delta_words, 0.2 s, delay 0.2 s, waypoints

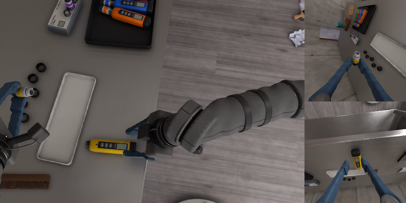R -48 728 148, -50 86 5, -9 1 -100, 40. L -292 571 221, -11 53 84, 13 85 -51, 20. Camera 798, 1 94 34, 100 -1 0

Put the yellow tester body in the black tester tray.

R left 2 down 1 near 5 tipaway 0 L left 2 up 2 tipaway 1 close 20
